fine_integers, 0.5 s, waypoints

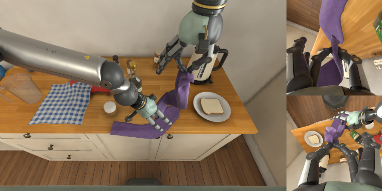R 426 -125 1296, 0 0 -100, 15 99 0, 0, tips 0 -12 146, 23 78 145, 0 4 147, -23 78 145. L 434 -58 1032, 22 -48 -85, 90 44 -1, 0, tips 0 11 146, 23 -78 145, 0 -5 148, -23 -78 145. Base. Head 0 52. Camera 130 0 1545, 61 0 -79, 0 -100 0
42594,-12549,129561,2429,31309,20,0,0,-1193,14571,2303,7773,14543,0,398,14684,-2303,7772,14543,43393,-5814,103206,14029,22417,-4104,0,0,1098,14574,2303,-7788,14483,0,-460,14789,-2303,-7813,14508,0,0,0,16,9070

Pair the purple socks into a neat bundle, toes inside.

42051,-16145,124311,-6417,30704,57,0,0,827,13558,2303,7765,14549,0,-2260,13047,-2303,7765,14549,40968,-1896,106041,15979,24341,-2570,0,0,-790,13621,2303,-7871,14448,0,2526,13041,-2303,-7777,14525,-7,-2,1,17,9060
